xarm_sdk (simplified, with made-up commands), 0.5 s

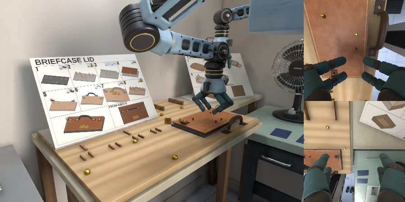R 394 -241 219, 0 1 -100, 1 -100 -1, 112, tips 19 -66 131, 19 66 131, -19 66 131, -19 -66 131. L 257 22 74, 0 0 -100, -100 2 0, 30, tips 19 23 109, 19 -23 109, -19 -23 109, -19 23 109. Base. Camera -135 660 314, 72 -64 -26, -67 -75 -1
right.set_servo_cartesian([393.6, -240.6, 218.6, -179.2, -0.1, 0.6])
right.set_gripper_position(850)
right.move_thumb(18.6, -66.2, 130.9)
right.move_index(18.6, 65.5, 130.8)
right.move_middle(-18.6, 66.0, 131.1)
right.move_ring(-18.6, -66.4, 131.3)
left.set_servo_cartesian([257.1, 22.0, 73.8, 179.9, 0.0, -91.3])
left.set_gripper_position(230)
left.move_thumb(18.6, 23.2, 108.7)
left.move_index(18.6, -23.2, 108.9)
left.move_middle(-18.6, -22.9, 108.8)
left.move_ring(-18.6, 23.1, 109.0)
base.move(0.0, 0.0, 0.0)

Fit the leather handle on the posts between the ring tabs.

right.set_servo_cartesian([393.4, -240.9, 218.5, -179.3, -0.1, 0.6])
right.move_thumb(18.6, -66.7, 131.2)
right.move_middle(-18.6, 66.3, 130.7)
right.move_ring(-18.6, -66.9, 131.0)
left.set_servo_cartesian([196.7, -44.6, 62.7, 179.9, 0.1, -92.2])
left.set_gripper_position(227)
left.move_thumb(18.6, 23.6, 108.6)
left.move_index(18.6, -23.3, 108.7)
left.move_middle(-18.6, -23.2, 108.7)
left.move_ring(-18.6, 23.2, 108.9)
